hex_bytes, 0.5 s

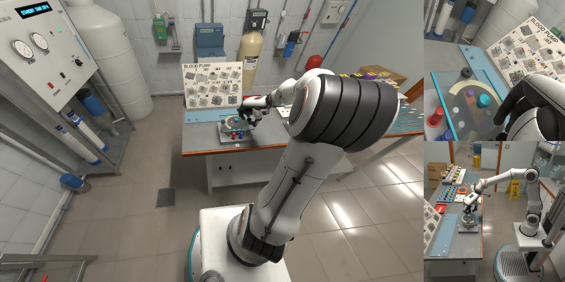R 203 566 613, -3 100 4, -66 -5 75, 15, tips 24 41 155, 25 92 156, 9 62 105, -14 57 94, -30 55 85. Base. Camera 671, 0 77 64, 100 0 0

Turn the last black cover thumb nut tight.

60C75D7FC800800800E5E8008008007FC80D807800800800800800800800800800801805802
